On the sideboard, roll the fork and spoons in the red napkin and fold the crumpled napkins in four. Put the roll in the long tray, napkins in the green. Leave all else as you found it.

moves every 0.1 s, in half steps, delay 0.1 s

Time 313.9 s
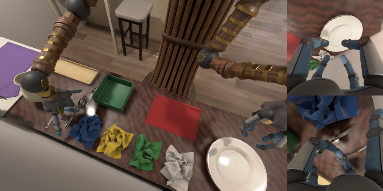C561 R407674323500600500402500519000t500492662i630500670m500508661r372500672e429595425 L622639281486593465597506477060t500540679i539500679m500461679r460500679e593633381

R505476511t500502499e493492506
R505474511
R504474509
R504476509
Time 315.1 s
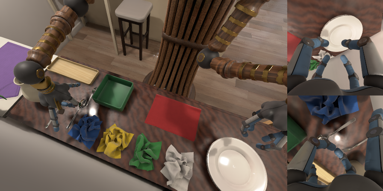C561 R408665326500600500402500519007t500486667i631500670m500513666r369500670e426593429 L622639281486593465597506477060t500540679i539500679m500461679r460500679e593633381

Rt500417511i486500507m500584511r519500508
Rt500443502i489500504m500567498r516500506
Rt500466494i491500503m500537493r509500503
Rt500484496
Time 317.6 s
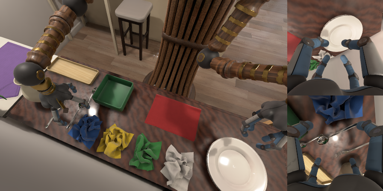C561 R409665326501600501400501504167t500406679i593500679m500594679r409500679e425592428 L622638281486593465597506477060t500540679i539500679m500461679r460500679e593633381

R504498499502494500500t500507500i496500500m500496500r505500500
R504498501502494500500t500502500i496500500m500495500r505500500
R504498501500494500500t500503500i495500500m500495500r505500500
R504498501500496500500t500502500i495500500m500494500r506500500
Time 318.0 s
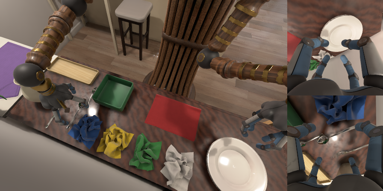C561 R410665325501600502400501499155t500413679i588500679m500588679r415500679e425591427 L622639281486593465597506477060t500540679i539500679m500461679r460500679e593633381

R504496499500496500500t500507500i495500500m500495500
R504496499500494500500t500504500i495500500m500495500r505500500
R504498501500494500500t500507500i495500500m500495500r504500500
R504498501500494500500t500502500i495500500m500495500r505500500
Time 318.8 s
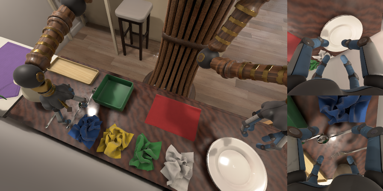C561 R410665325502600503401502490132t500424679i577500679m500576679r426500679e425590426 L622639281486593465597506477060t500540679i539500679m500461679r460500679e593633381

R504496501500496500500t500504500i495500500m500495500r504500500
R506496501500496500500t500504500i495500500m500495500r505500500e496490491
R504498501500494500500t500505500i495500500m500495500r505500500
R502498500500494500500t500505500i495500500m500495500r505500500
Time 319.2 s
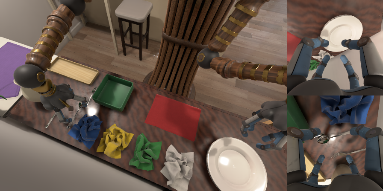C561 R411665325502600504401502486121t500430679i571500679m500571679r432500679e424589426 L622638281486593465597506477060t500540679i539500679m500461679r460500679e593633381

R502498500501496498500t500505500i495500500m500495500r504500500
R504496499502494500500t500505500i495500500m500495500r505500500
R504496499500494500500t500505500i495500500m500495500r505500500
R504498501500494500500t500505500i495500500m500495500r505500500
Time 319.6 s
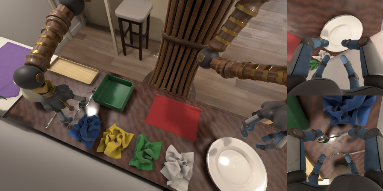C561 R411665324502600505402503481109t500436679i565500679m500565679r437500679e424588425 L622639281486593465597506477060t500540679i539500679m500461679r460500679e593633381

R504498501500494500500t500505500i495500500m500495500r505500500
R504496501500494500500t500505500i495500500m500495500r505500500
R504498501500496500500t500505500i495500500m500495500r504500500
R504498499500496500500t500505500i495500500m500495500r505500500
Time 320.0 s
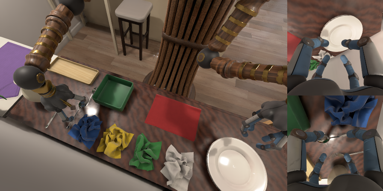C561 R412665324502600505403503477097t500443679i559500679m500559679r443500679e424588425 L622639281486593465597506477060t500540679i539500679m500461679r460500679e593633381

R504498499500494500500t500505500i495500500m500495500r505500500
R504498501500494500500t500505500i495500500m500495500r505500500
R504498501502494500500t500504500i495500500m500495500r504500500
R504498501502494500500t500505500i495500500m500495500r505500500
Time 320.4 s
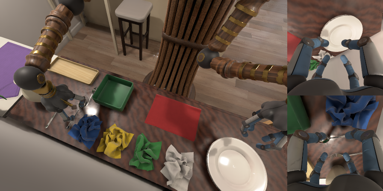C561 R412665324502600505404504473085t500449679i554500679m500553679r448500679e424588424 L622639281486593465597506477060t500540679i539500679m500461679r460500679e593633381

R504498501500496500500i495500500m500495500r504500500
R502498501500496500500t500502500i497500500m500497500r502500500
R502498500500494500500t500505498i493500498m500493498r507500498
R504498499500494500500t500504500i496500500m500496500r504500500
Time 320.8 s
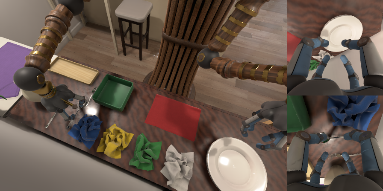C561 R412665324502600506405504469075t500453679i548500679m500548679r452500679e424587424 L622639281486593465597506477060t500540679i539500679m500461679r460500679e593633381

R504498501500494500500t500504500i496500500m500496500r504500500
R504498501502494500500t500503501i497500501m500497501r502500501
R504498501502494500500t500504500i496500500m500496500r504500500
R504498501500494500500t500504500i495500500m500495500r504500500
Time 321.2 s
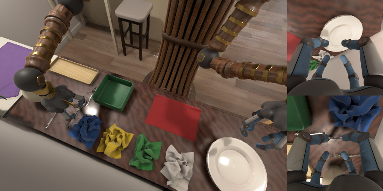C561 R412666324503600507407505465065t500459679i543500679m500543679r457500679e424587423 L622639281486593465597506477060t500540679i539500679m500461679r460500679e593633381

R502498501500496500500t500504500i495500500m500495500r504500500
R502500500500496500500t500504500i495500500m500496500r504500500
R504502499500496500500t500504500i495500500m500495500r504500500
R506506499t500504500i495500500m500495500r504500500
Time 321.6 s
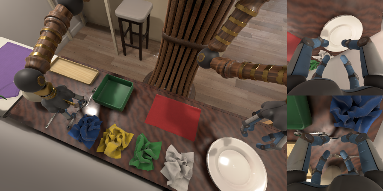C561 R413666324503600507408505461054t500464679i537500679m500538679r462500678e424587422 L622638281486593465597506477060t500540679i539500679m500461679r460500679e593633381

R506514499500498500500t500504500i495500500m500495500r504500500
R504522501t500504500i495500500m500495500r504500500
R504522501t500504500i495500500m500495500r504500500
R502518501t500504500i495500500m500495500r504500500e502502491
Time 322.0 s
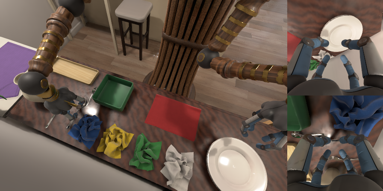C561 R413670323503600507408505460043t500469678i532500679m500532679r467500679e425588422 L622639281486593465597506477060t500540679i539500679m500461679r460500679e593633381

R502512501i497500500r504500500
R502506501t500501500i498500499m500498499r502500500
Rt500504498i493500497m500493497r506500497
Rt500499500i499500500m500499500r501500500
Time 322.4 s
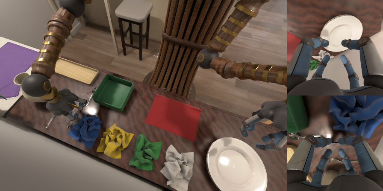C561 R413673323503600507408505460036t500472678i528500678m500527678r471500678e425589421 L622639281486593465597506477060t500540679i539500679m500461679r460500679e593633381

Rt500502499i496500499m500496499r504500499
Rt500503499i496500498m500496498r504500498
Rr505500498
R502500500t500498502i504500502m500504502r498500502
R502502501i506500503m500506503r496500503
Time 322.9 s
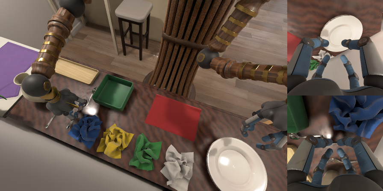C561 R413673323503600507408505460026t500476677i522500676m500522676r476500676e425589421 L622639281486593465597506477060t500540679i539500679m500461679r460500679e593633381

R502506501
R502510501t500499500
R502514501
R502518501
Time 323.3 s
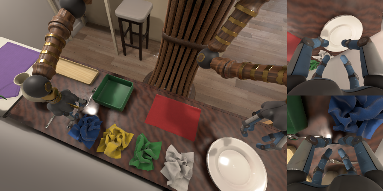C561 R413675323503600507408505460035t500473679i527500679m500527679r473500679e426590421 L622639281486593465597506477060t500540679i539500679m500461679r460500679e593633381

R502516501
R502512501
R502508501
R504504501
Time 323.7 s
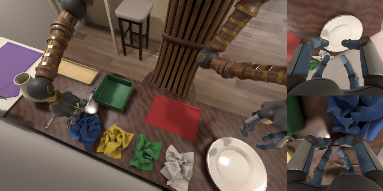C561 R413679323503600507408505460035t500473679i527500679m500527679r473500679e427591420 L622639281486593465597506477060t500540679i539500679m500461679r460500679e593633381

hold
hold
hold
Rt500505500i495500500m500495500r505500500
hold
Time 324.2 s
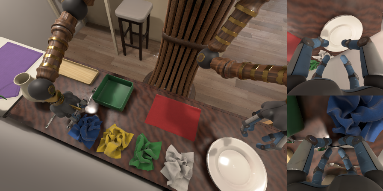C561 R413680323503600507408505460035t500473679i527500679m500527679r473500679e427592420 L622639281486593465597506477060t500540679i539500679m500461679r460500679e593633381

Rt500505500i495500500m500495500r505500500
Rt500505500i495500500m500495500r505500500
Rt500505500i495500500m500495500r505500500
Rt500505500i495500500m500495500r506500500
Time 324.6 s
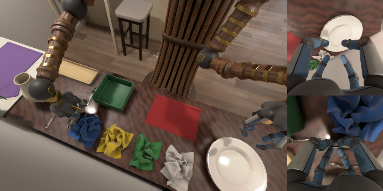C561 R413680323503600507408505460023t500479679i522500679m500522679r478500679e427592420 L622639281486593465597506477060t500540679i539500679m500461679r460500679e593633381

Rt500505500i494500500m500494500r506500500
Rt500505500i494500500m500494500r506500500
Rt500500499i494500499m500499499r504500499
Rt500503498i495500497m501495497r505500497
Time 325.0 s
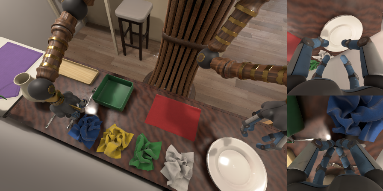C561 R413680323503600507408505460013t500484680i516500680m499517680r484500680e427591420 L622639281486593465597506477060t500540679i539500679m500461679r460500679e593633381

Rt500506496i492501494m501491494r509499494
Rm501490495
hold
Ri495503497m502493496r507497496
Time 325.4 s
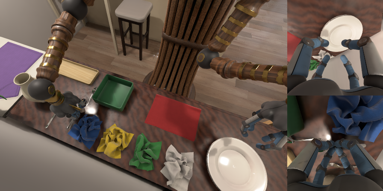C561 R413680323503600507408505460010t500485678i513498677m499515678r486501678e427592420 L622639281486593465597506477060t500540679i539500679m500461679r460500679e593633381

Rr506497497
Rt500505497m502494497
hold
hold
